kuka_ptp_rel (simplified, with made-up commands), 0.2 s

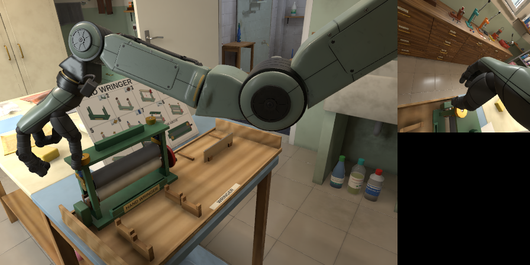R joints 31 44 65 20 -78 -32, 752 -303 985, -1 1 -100, 100 4 -1, 46, tips 27 20 150, 31 85 150, 8 85 150, -14 49 79. Torso joints 692. Base. Camera 540 224 1282, -16 -88 -45, -98 20 -4

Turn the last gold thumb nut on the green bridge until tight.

PTP_REL {A1 2.52, A2 2.65, A3 -5.39, A4 1.64, A5 1.62, A6 -3.26}
GRIP(35.2)
SET_thumb({thumb_x -0.3, thumb_y 1.0, thumb_z -0.2})
SET_base({forward -0.1, left 0.0, turn_left 0.15})
